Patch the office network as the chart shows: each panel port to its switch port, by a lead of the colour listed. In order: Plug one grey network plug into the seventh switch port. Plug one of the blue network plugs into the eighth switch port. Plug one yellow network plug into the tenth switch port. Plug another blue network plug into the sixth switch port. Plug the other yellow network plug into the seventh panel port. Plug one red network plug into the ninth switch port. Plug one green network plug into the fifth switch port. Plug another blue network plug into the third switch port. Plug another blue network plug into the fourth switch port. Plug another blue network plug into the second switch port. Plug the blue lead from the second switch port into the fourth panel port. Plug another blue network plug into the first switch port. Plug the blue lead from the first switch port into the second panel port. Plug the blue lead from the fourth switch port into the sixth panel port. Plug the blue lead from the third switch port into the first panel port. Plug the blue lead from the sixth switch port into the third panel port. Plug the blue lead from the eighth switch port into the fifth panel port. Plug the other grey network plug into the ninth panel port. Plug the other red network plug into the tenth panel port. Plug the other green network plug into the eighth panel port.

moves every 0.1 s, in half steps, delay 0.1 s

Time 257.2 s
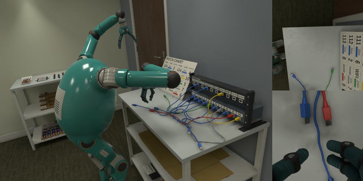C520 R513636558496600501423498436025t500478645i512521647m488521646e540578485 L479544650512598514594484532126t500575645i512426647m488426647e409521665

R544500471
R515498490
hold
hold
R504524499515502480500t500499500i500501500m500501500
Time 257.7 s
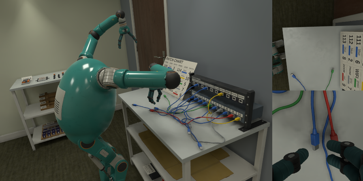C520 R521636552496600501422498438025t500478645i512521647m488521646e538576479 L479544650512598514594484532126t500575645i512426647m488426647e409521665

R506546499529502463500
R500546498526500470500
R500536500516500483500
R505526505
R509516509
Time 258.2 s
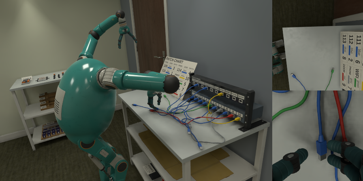C520 R522645553517597517424524440027t500477645i512522647m488521646e536580472 L479544650512598514594484531126t500575645i512426647m488426647e409521665

R514508510
R514504510
R509510509
R505516505t500504500i500495500m500496500
R502512502t500505500m500495500
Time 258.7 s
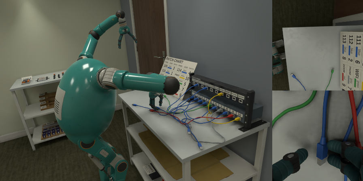C520 R525648555517597517424524440026t500478645i512521646m488521646e536582474 L479544650512598514594484532126t500575645i512426647m488426647e409521665

Rt500505500i500496500
Rt500504500i500497501m500496501
R502506500t500505498i500498499m500498499e500496502
R504508501492500511500
R507510505481500523500t500506498i500497499m500498499
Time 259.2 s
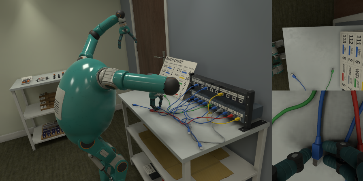C520 R525649555517597516424523440012t500484645i512514645m488514645e537582475 L479544650512598514594484532126t500575645i512426647m488426647e409521665

R509508507476498528500i500497500m500498500
R509508507478498528500t500505499i500497500m500497500
R509506505482500525500i500496500
R507504503485500519500t500504499i500494499m500495499
R502504500497500505500i500492498m500493498
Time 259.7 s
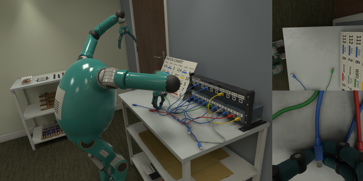C520 R527650556493600498422493438008t500489643i512514646m488514646e539583484 L479544650512598514594484532126t500575645i512426647m488426647e409521665

R497506496507500491500t500504499i500490497m500492497
R497504496509500491500t500505499m500491497
R500504498503500495500t500507498i500490497m500491497
Rt500509497i500490496m500491497
Ri500489496m500490496
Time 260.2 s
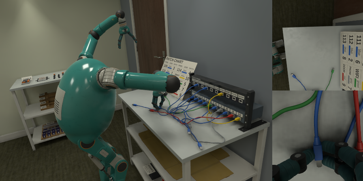C520 R527650556497600501422498438007t500489644i512512646m488512646e539583482 L478544650512598514594484531126t500575645i512426647m488426647e409521665

Rt500510496i500488495m500489496
hold
Rt500509497i500490497m500491497
Rt500503499i500497499m500497499
Rt500499500i500501500m500501500
Rt500498500i500502500m500502500
Rt500496500i500503500m500503500
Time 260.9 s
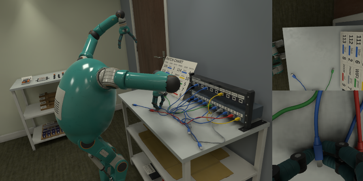C520 R527650556497600501422498438009t500488644i512514646m488514646e539583482 L479544650512598514594484532126t500575645i512426647m488426647e409521665

Rt500495500i500504500m500504500
Rt500491501i500507501m500507500
Rt500490502i500508501m500508501
Rt500490503i500509502m500508501
Rt500490503i500508502
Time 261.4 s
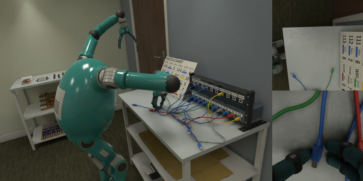C520 R527649556497600501422498438023t500481644i512520646m488522646e539583482 L478544650512598514594484532126t500575645i512426647m488426647e409521665

R500502500m500504501
R500486500t500494502i500502501m500499500
R500468502t500503499i500497499m500496499
R503452504t500513496i500490497m500491497
R501450504t500519493i500486495m500488496
